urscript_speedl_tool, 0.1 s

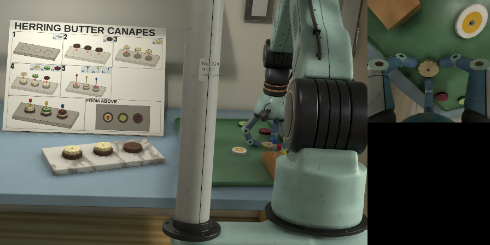R 264 600 1492, 0 100 0, -60 0 80, 48, tips 0 -32 132, 27 16 132, -28 16 132. Base. Camera 604, 2 34 94, 100 -7 0

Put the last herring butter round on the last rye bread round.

speedl(in_tool([0.000, 0.000, 0.000, 0.00, 0.00, 0.00]), a=5)
rq_move(180)
set_thumb([0.000, 0.049, -0.009])
set_index([-0.040, -0.023, 0.005])
set_middle([0.044, -0.025, -0.006])
set_base([0.000, 0.000, 0.00])
